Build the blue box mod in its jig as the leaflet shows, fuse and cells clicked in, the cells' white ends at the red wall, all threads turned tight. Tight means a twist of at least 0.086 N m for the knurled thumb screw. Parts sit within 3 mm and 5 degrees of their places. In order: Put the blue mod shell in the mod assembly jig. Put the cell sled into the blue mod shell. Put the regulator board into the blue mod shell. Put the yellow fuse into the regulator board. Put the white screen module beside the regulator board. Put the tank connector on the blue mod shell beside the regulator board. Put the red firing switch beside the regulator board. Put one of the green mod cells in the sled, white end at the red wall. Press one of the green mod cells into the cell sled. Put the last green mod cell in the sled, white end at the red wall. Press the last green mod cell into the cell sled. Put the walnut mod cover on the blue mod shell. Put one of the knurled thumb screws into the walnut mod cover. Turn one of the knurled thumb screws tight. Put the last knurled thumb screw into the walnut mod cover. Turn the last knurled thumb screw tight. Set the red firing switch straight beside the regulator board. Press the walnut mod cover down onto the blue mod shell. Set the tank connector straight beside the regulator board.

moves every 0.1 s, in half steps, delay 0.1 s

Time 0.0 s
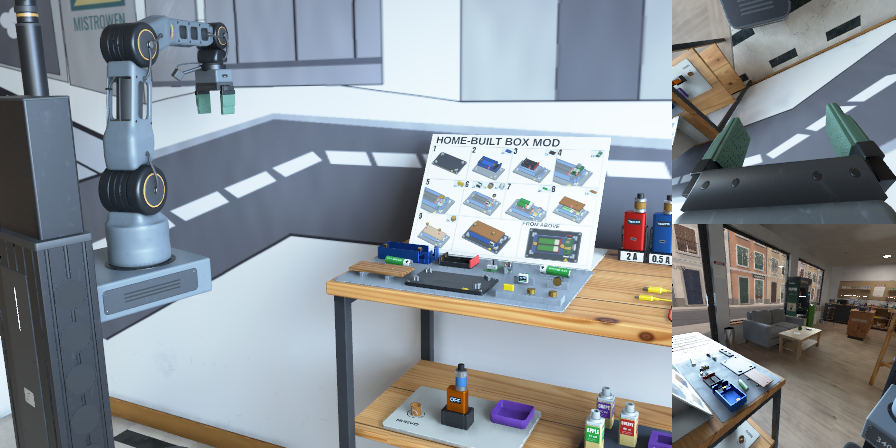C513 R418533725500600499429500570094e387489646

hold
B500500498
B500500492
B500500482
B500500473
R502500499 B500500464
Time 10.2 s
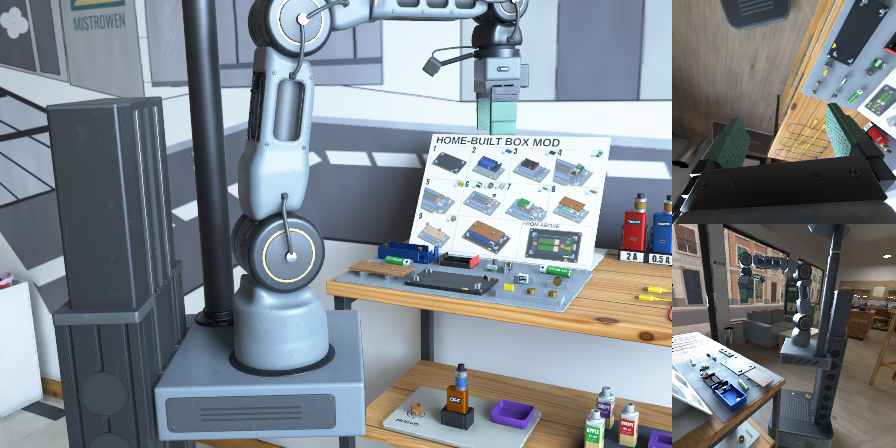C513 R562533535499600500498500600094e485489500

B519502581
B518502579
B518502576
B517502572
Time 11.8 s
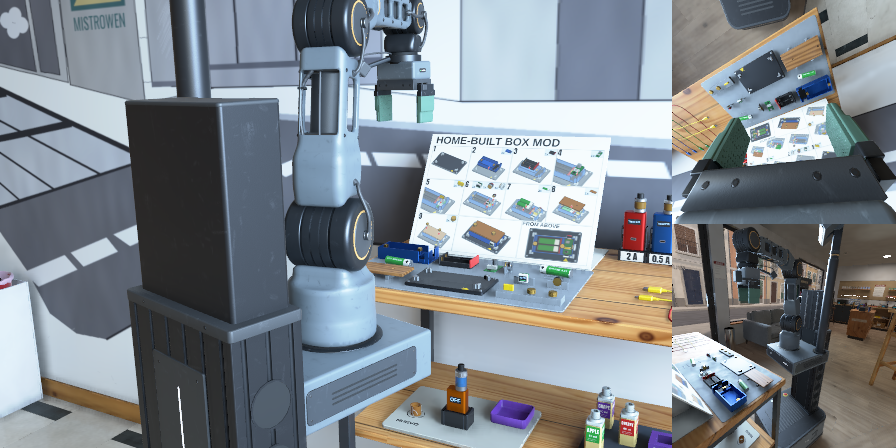C513 R531533602500600499431500572094e499489524

B506501525
B504501520
B503501515
R502500499 B502501511
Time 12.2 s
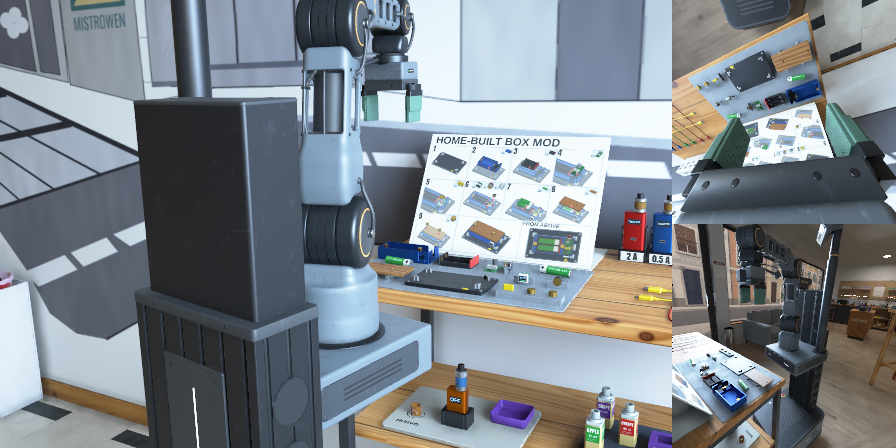C513 R526533607500600499425500567094e499489527

R503500501 B501501507
hold
hold
hold
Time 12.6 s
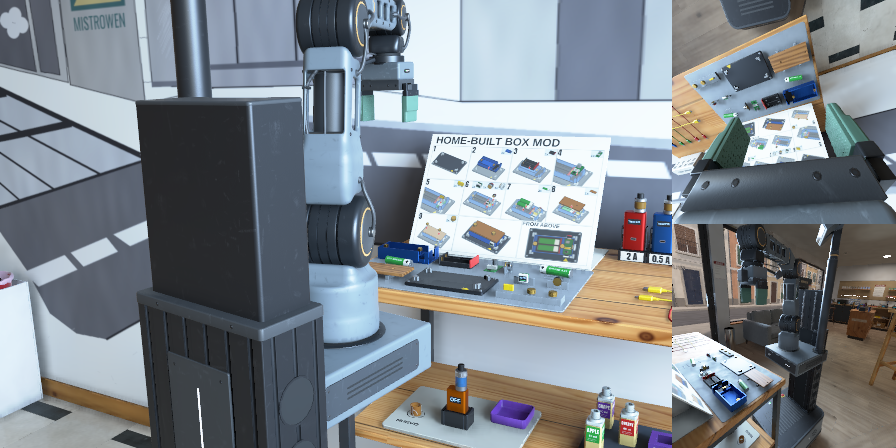C513 R524533608500600499424500565094e499489527

R501500502500502500500 B500500500
R502502506500508500474
R506510515500518500500
R509522523500530500500
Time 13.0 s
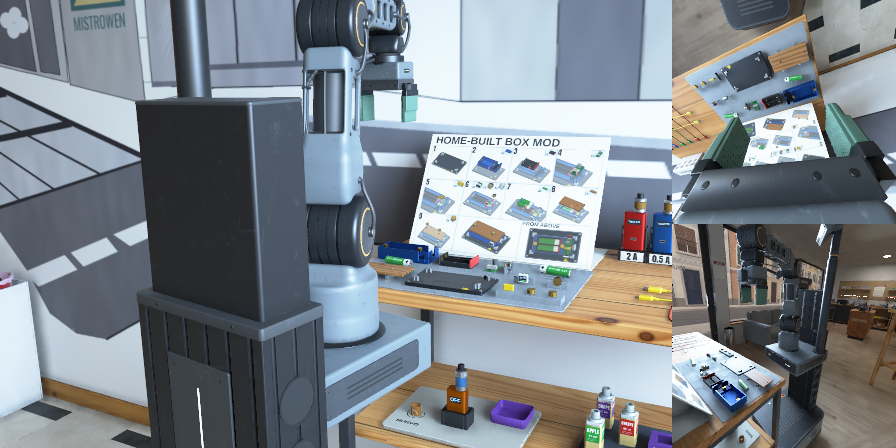C513 R524533608500600499426500567094e499489528

R512542528500538500500
R514560531500542500500
R515572536500546500500
R513574537500548500500
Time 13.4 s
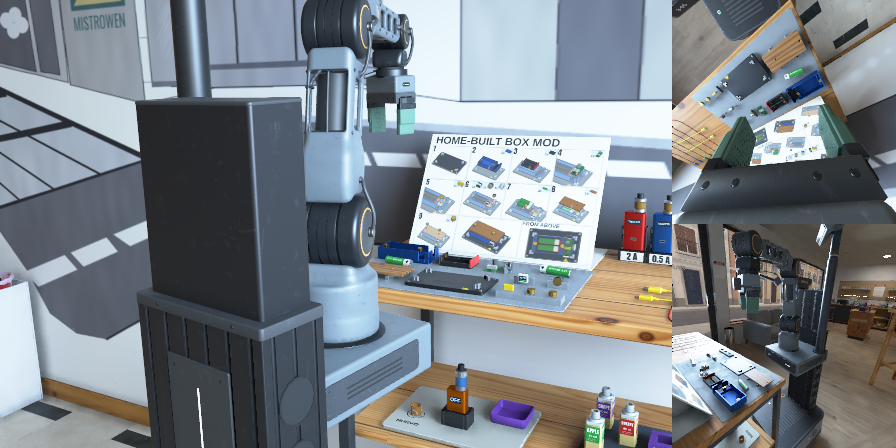C513 R527541614500600499446501584074e501490534

R515576536500548500500
R515574536502546499500
R515574536502546499500
R514574534500546500500
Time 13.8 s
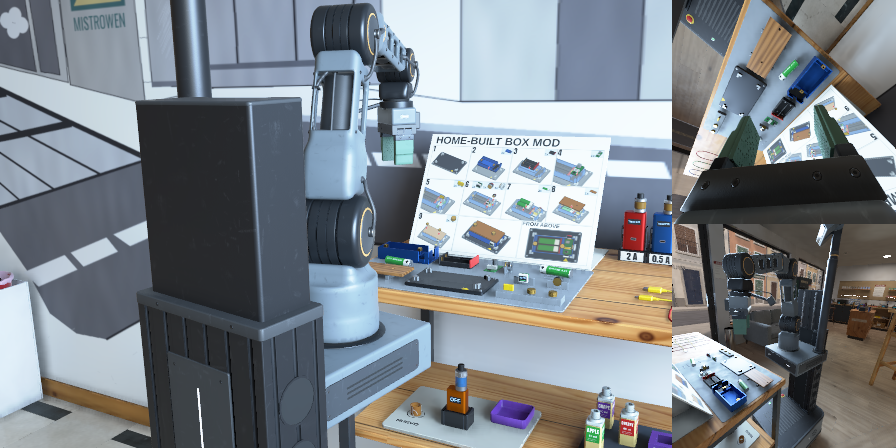C513 R530557622500600499478501598068e504492543

R514574534501546502500
R513572537503546501500
R512574535502546499500
R514574534500546500500
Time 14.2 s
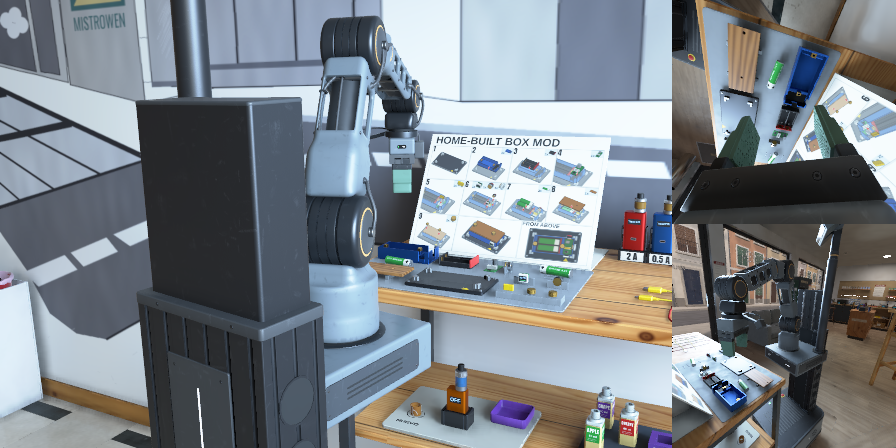C513 R533573629499600499513501599068e508497553

R514574534500544500500
R513572530502538499500
R508570521502528499500
R504564512500516500500
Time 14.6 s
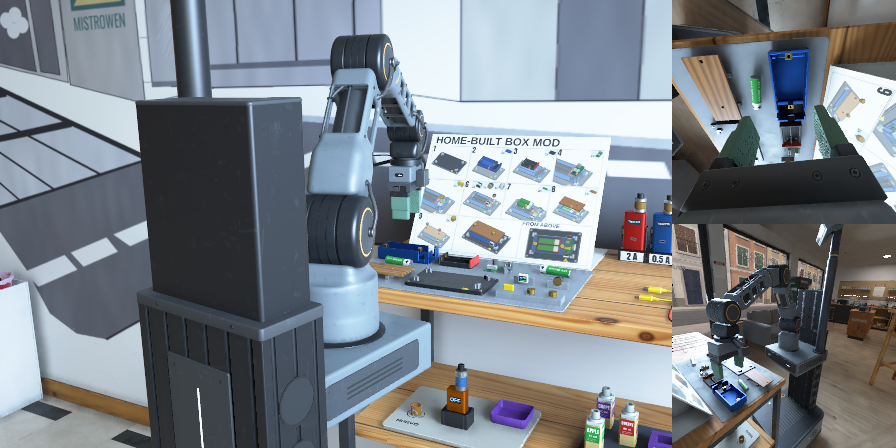C513 R536589636500600499544501590068e512504564

R502554506500508500500
R501546502
R502532499
R500522500
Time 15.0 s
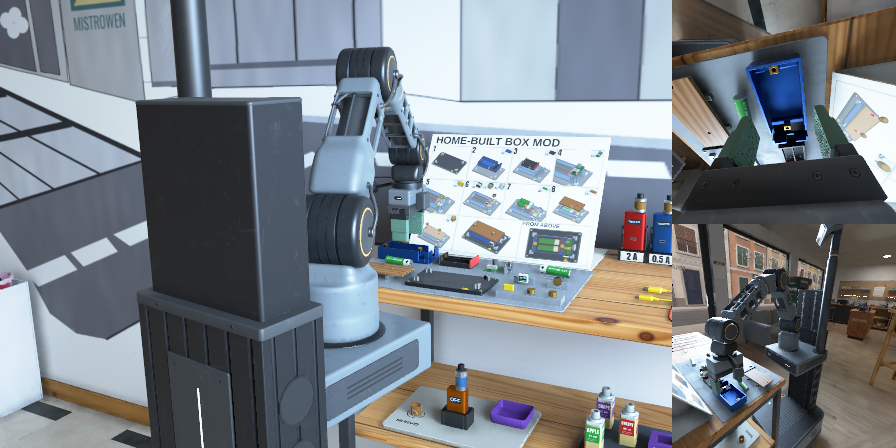C513 R536602638500600499551501586068e514509569

R500512500
hold
R500500500
hold
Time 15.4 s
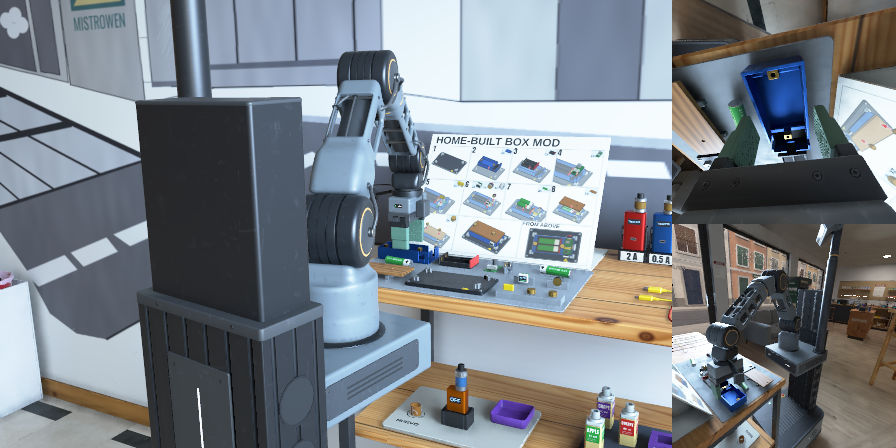C513 R536605638500600499551501586068e514510570

R500500500
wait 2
R500504500
R500510500
R500520500
R500526500
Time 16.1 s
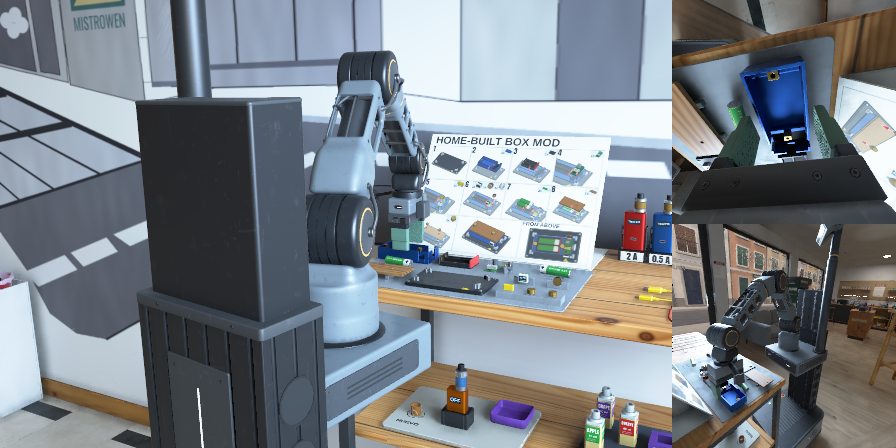C513 R536606638500600499551501586068e514510570

R500520500
R500510500
hold
hold
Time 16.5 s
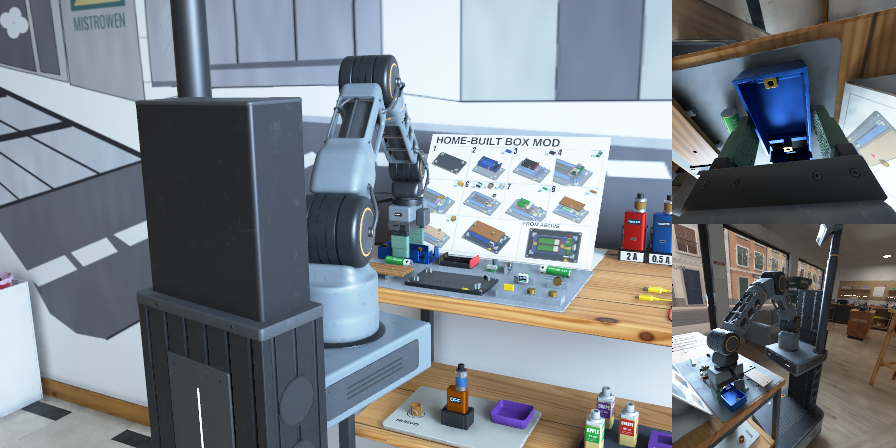C513 R536610638500600499551501586068e515512572

R500500500500500500483
hold
hold
hold
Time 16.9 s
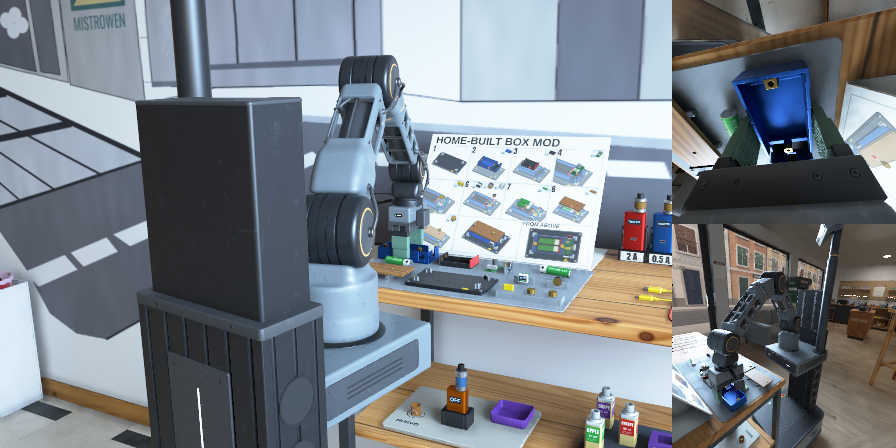C513 R536610638500600499551501586059e515512572

hold
hold
R502500499500500500492
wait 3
R500494500
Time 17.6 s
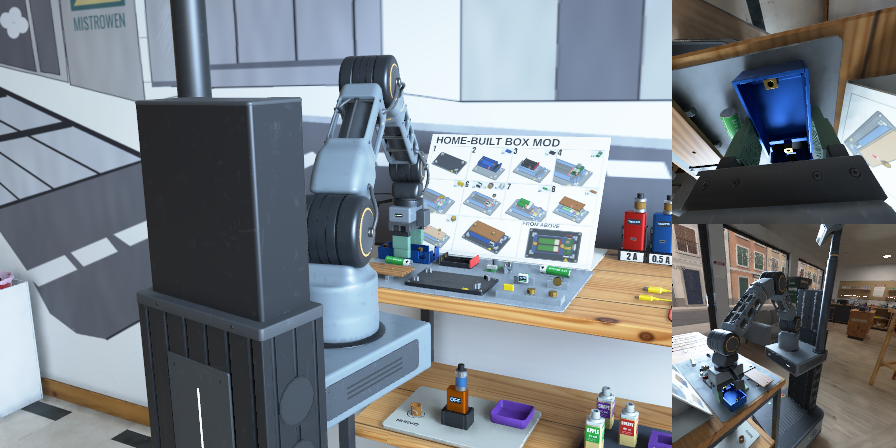C513 R537610638500600499551501586057e515512572

R500486500
R503468493
R506456481
R515462455
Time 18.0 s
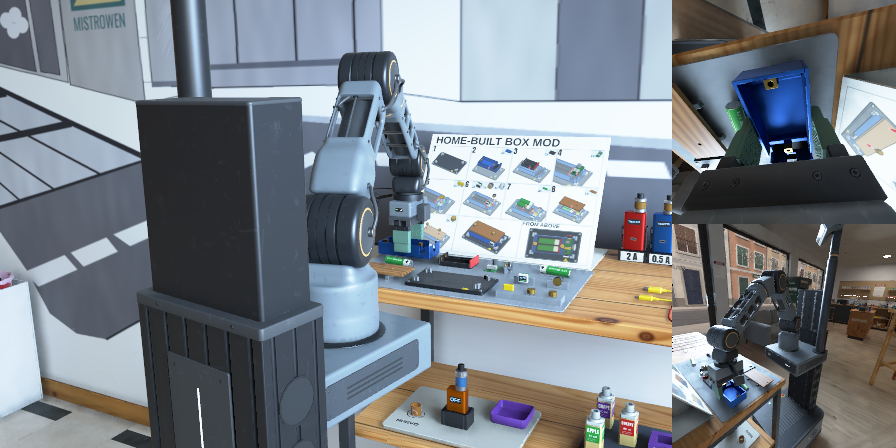C513 R537605637500600500551500586057e514510570

R525478427
R535490403
R540496389
R541498384
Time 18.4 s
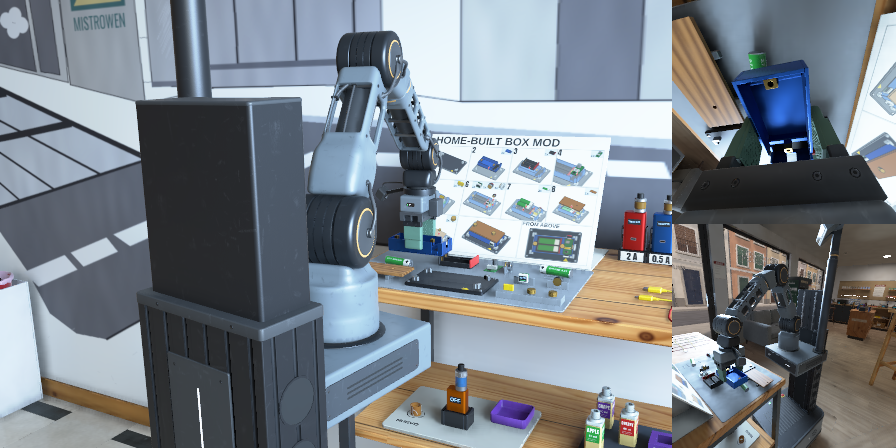C513 R543601620500600500551500586057e514502560

R540500382
R539500391
R535502400
R525504427
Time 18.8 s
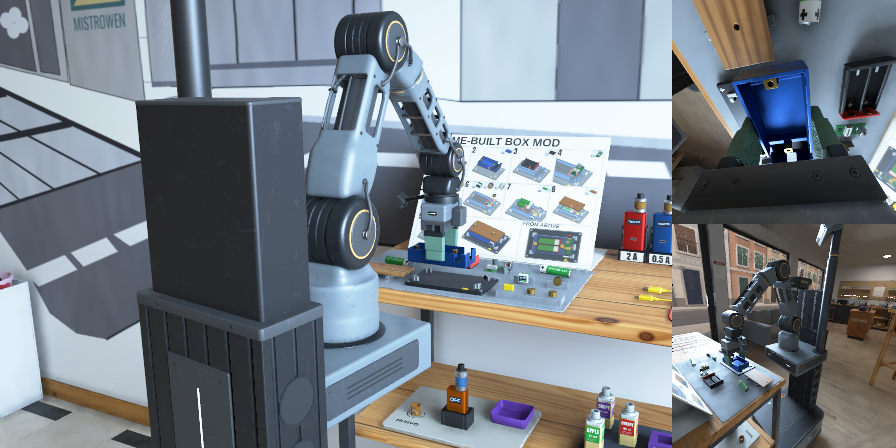C513 R551601596499600500551500586057e515495546

R515508458
R509510482
R504510492
R500508500
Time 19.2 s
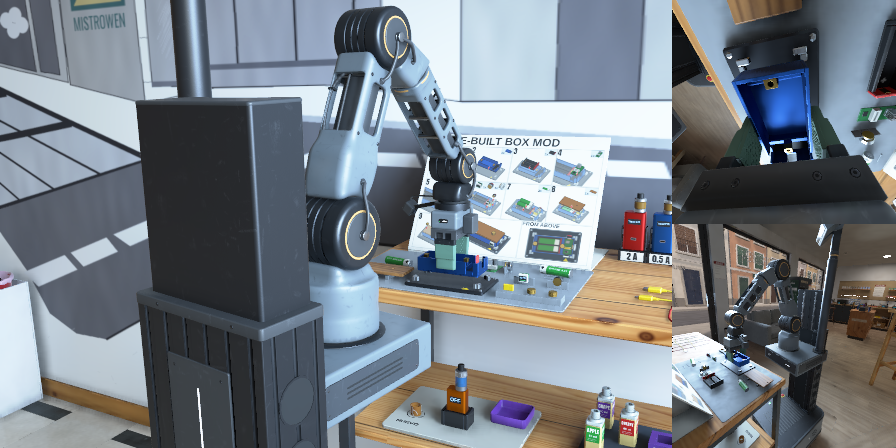C513 R554603588499600500551501586057e515494541

hold
R501502502
hold
R500500500
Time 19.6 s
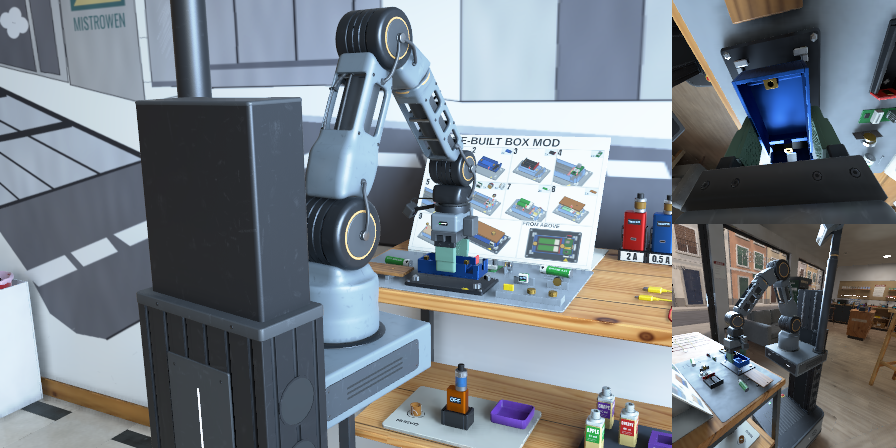C513 R554604588500600499551501586057e515494542

hold
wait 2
R497500499502500503500
R497504499
R499508498502500503500
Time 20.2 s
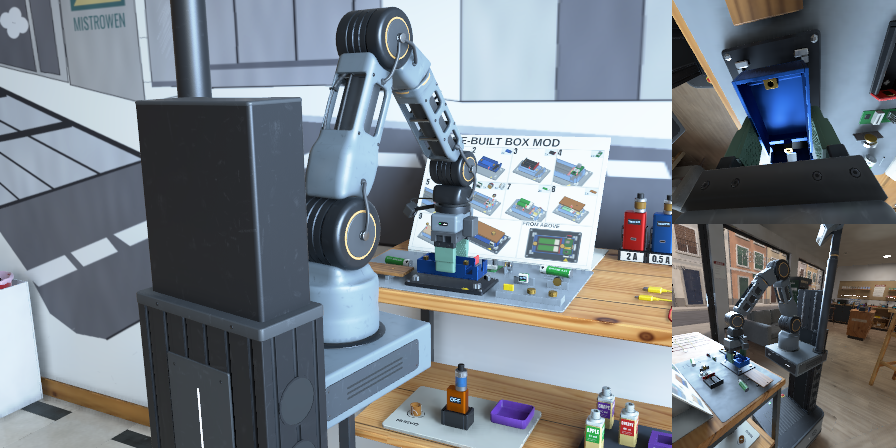C513 R553604588498600500551500586057e516494542

R500510500501500502500
R500510500
R500510500
R500510500
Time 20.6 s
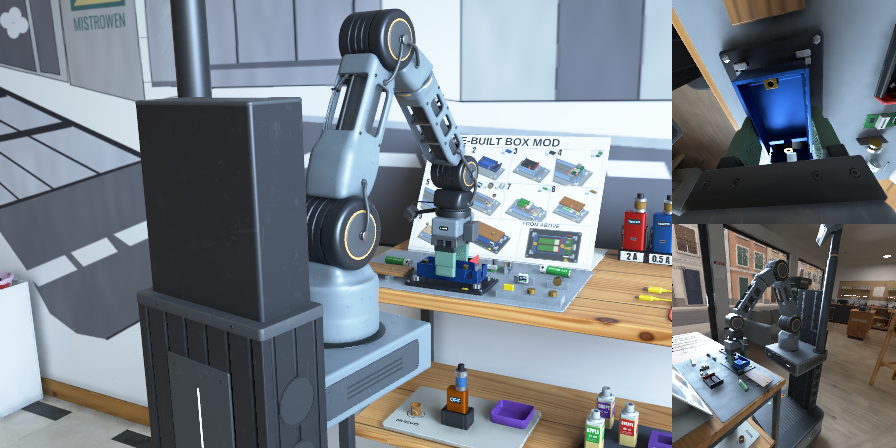C513 R553606588497600501551500586057e517495543

R500510500
R500508500
R500498500501500502511
R500498500
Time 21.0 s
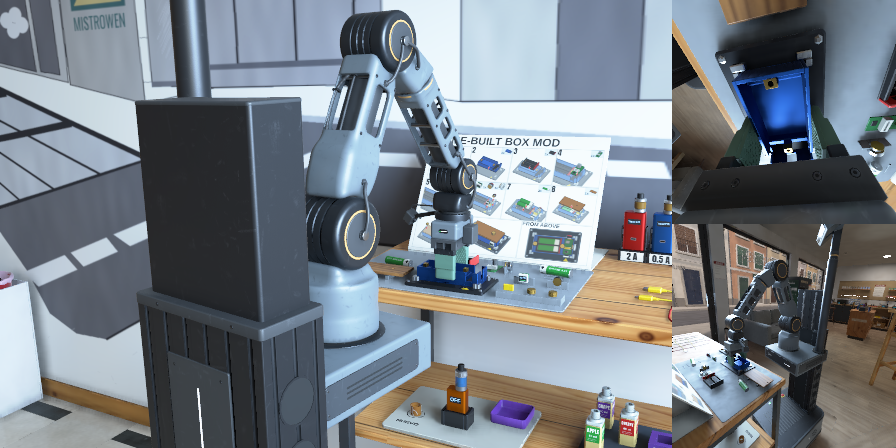C513 R553608588498600500551501586057e517495544

hold
hold
hold
hold
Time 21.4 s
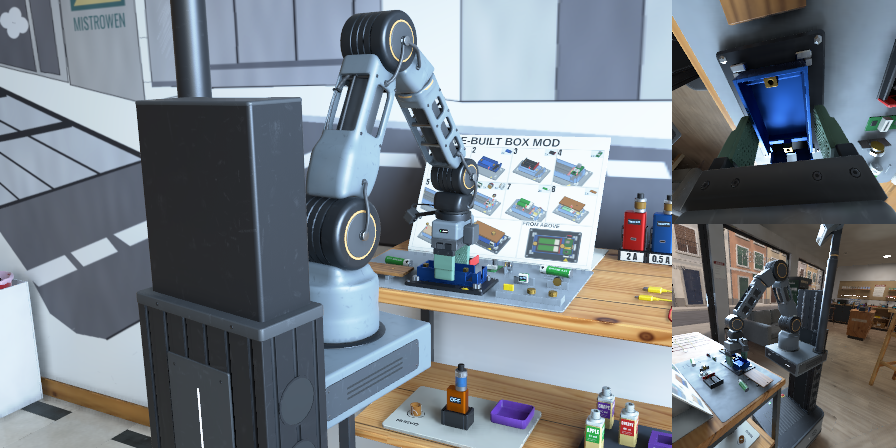C513 R553607588497600501551500586068e517495543

R500494500
R500484500
R500466500
R502454506
R507460524
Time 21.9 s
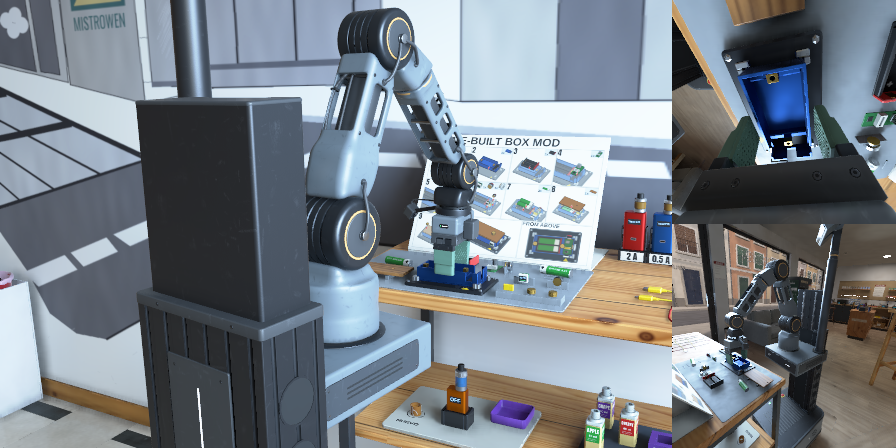C513 R553604588497600501551500586068e516494541

R511472548499500498460
R520488581499500498460
R528496607499500498460
R531502615499500498500
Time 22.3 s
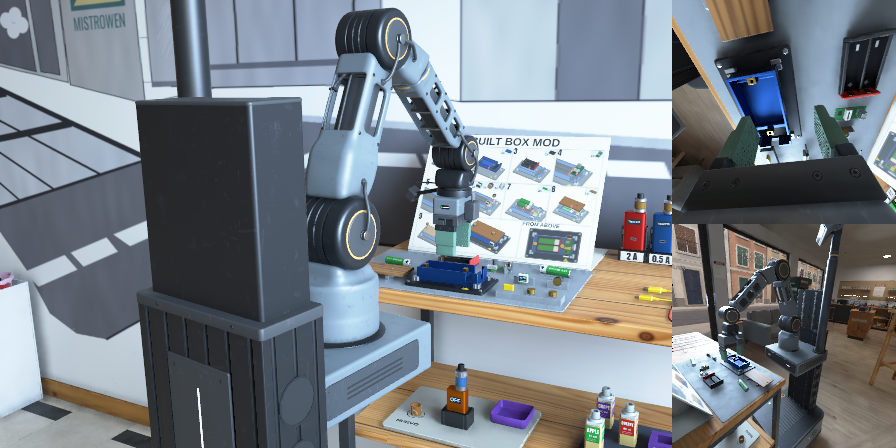C513 R556597598498600501551500586068e516495545

R529504609499500498460
R520514578501500497464
R513528547
R506532523
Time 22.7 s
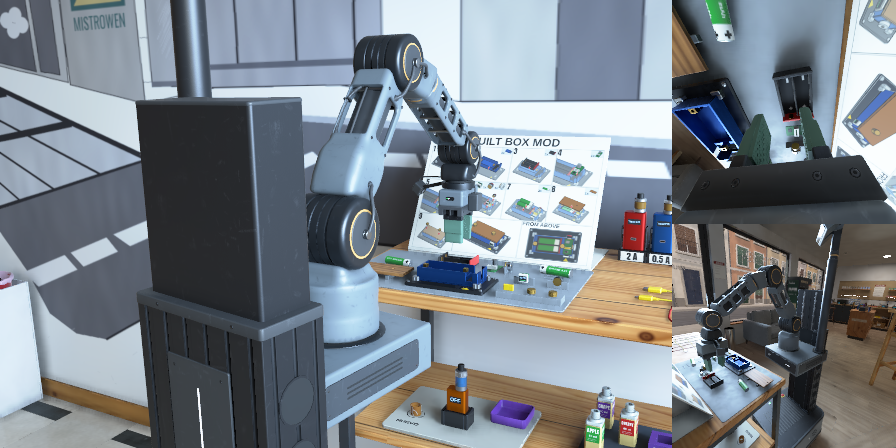C513 R562599619499600499551501586034e523504559

R503530508
R500526500
R501518497
R500510500
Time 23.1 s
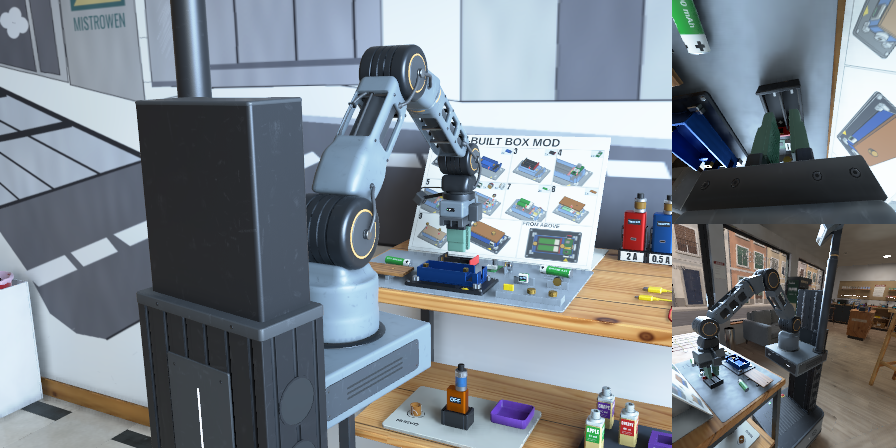C513 R562605622500600500551500586016e525508563

R500504500
hold
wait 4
R500504500
R500510500498500501500
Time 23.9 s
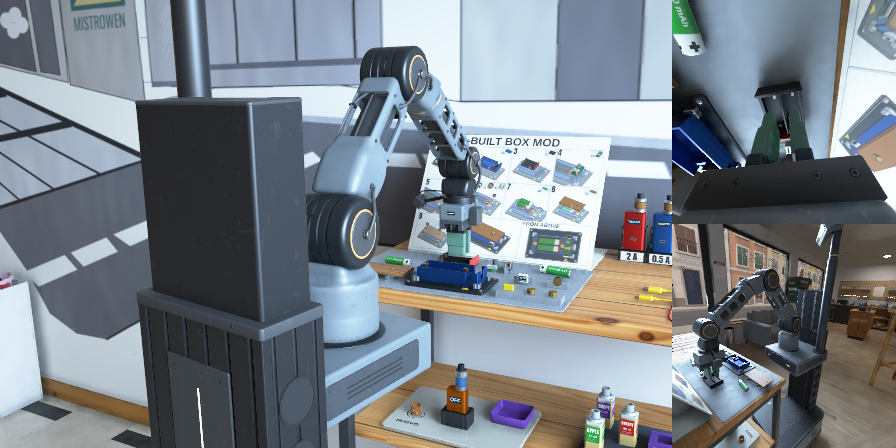C513 R563606622500600500551500586016e525508563

R500520500
R501524502
R500520500
R500512500
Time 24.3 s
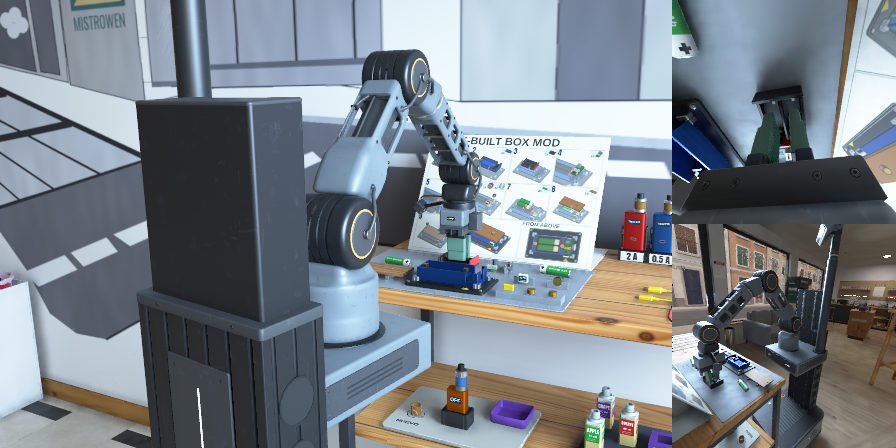C513 R563610622499600499551501586016e526510565

hold
hold
R500498500500500500484
hold
hold
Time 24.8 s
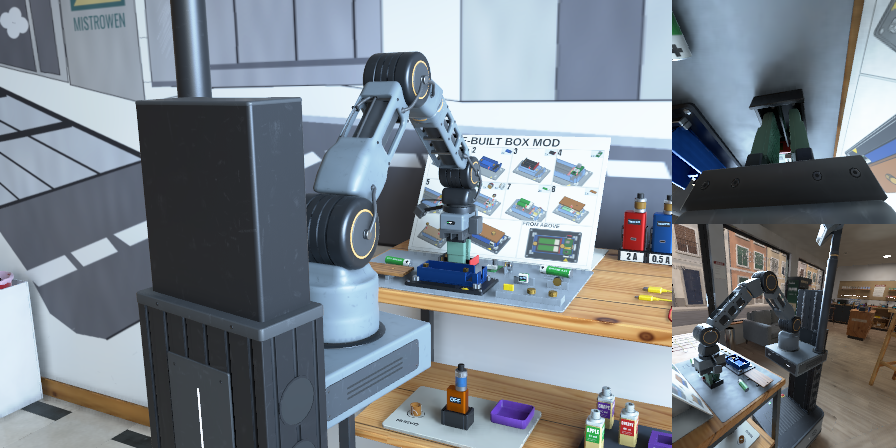C513 R563612622499600499551501586016e526511565

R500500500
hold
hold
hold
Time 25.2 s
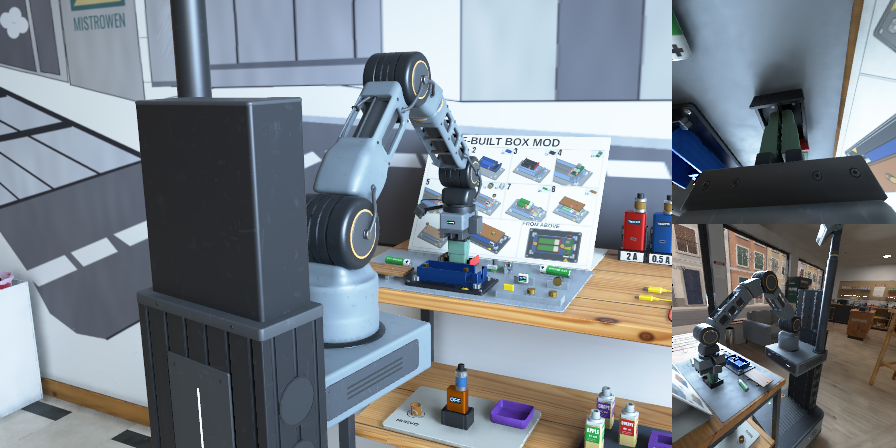C513 R563611622499600499551501586002e526511565

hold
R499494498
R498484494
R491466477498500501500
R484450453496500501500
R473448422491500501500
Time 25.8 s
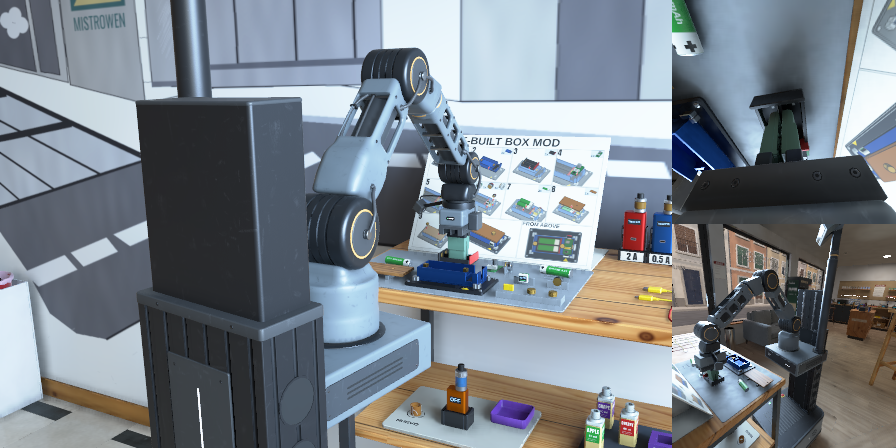C513 R562608620499600499551502586002e525508563

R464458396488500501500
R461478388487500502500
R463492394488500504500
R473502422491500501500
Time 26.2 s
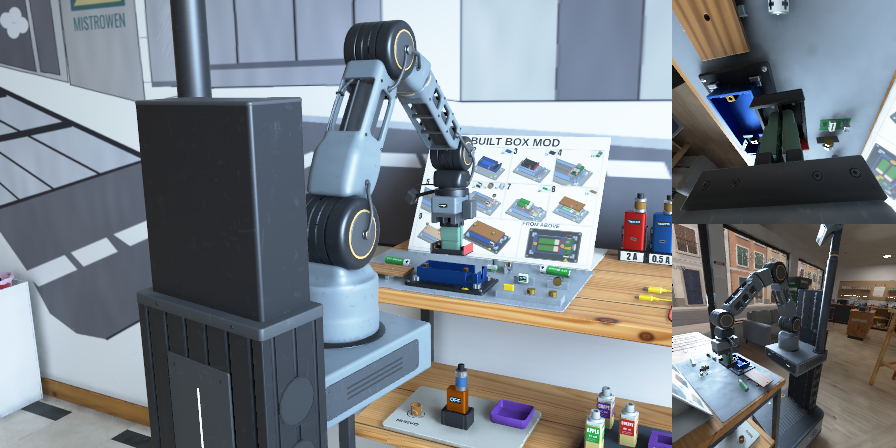C513 R555599601499600492551507586002e518497549

R484504453494500502500
R495506479496500501500
R498506494
R499506498
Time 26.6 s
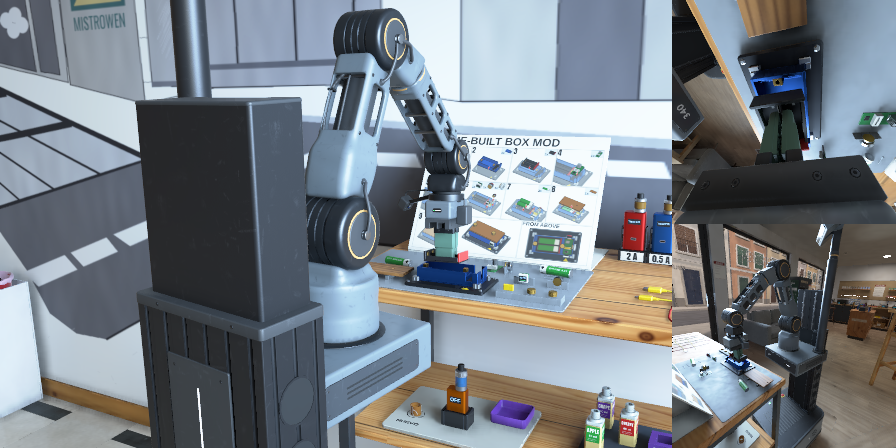C513 R551600589497599488551512585002e514494543

hold
hold
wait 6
R500502500
R500506500
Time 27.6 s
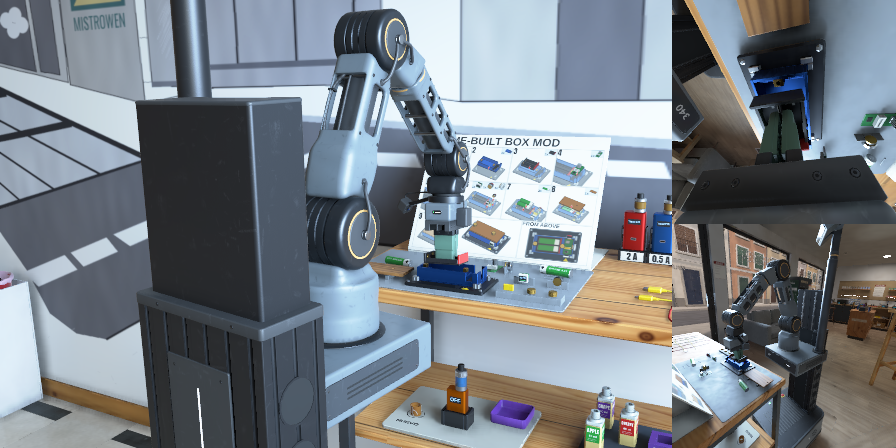C513 R551600589498599487551512585002e515495544

R500510500
R500510500
R499506503
R499502506
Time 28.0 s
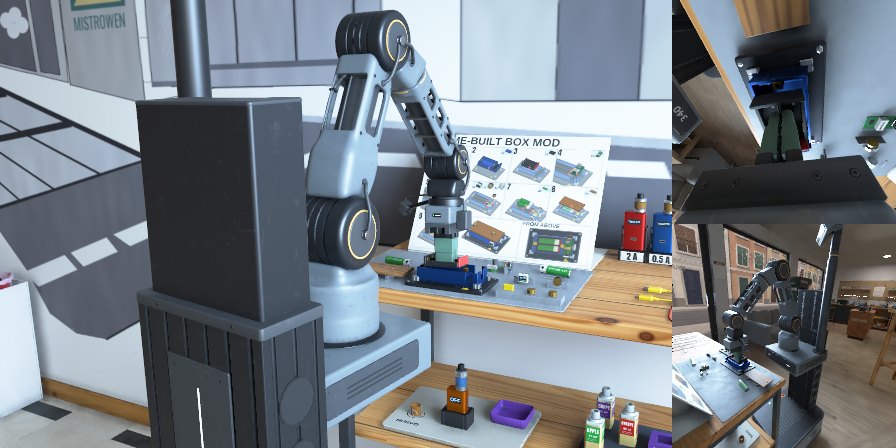C513 R551602589498599487551512585002e515495545

R499502506503500501500
R500504500509500499500
R501506497513500498500
R499506498513500498500
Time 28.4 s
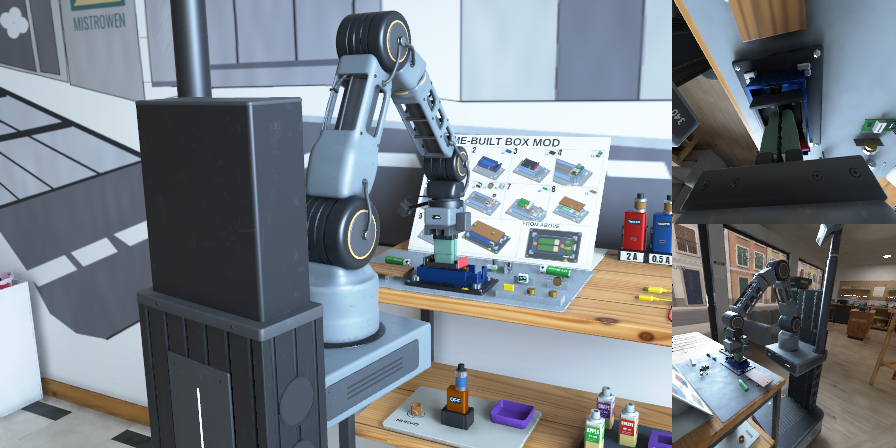C513 R551603590498599490551510586002e515495545

R500508500512500499500
R502508499509500499500
R501510497
R500510500
